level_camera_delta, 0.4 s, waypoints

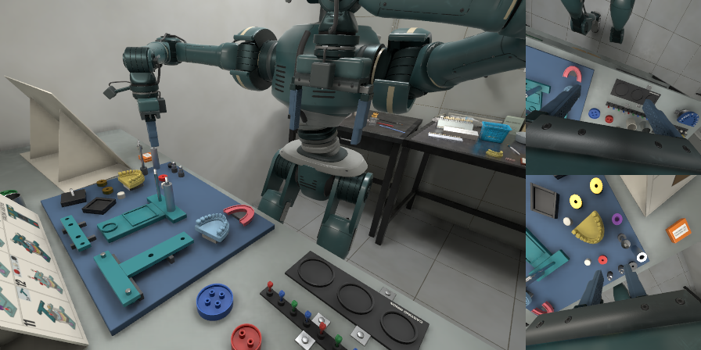R -304 268 722, 1 100 0, -43 1 90, 37. L 114 144 467, 0 100 0, 80 0 -60, 110. Base. Camera 1249, 1 46 89, 100 -3 0

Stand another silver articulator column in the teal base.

R475520552500499501500 L500500500500500500500 B500500500
